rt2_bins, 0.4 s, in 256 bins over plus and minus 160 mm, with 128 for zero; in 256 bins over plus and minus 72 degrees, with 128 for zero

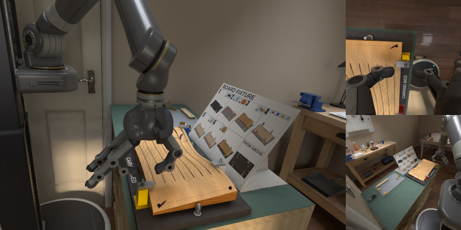R 252 -595 107, 0 -1 -100, -98 19 0, 41, tips 0 -34 158, 30 124 157, 0 31 160, -30 125 157. Base. Camera 71 -995 407, 49 81 -32, 87 -49 9

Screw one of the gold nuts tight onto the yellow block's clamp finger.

0 129 129 138 128 128 128 186 128 128 128 128 128 128 128 128 128 128 128 128 128 128 128
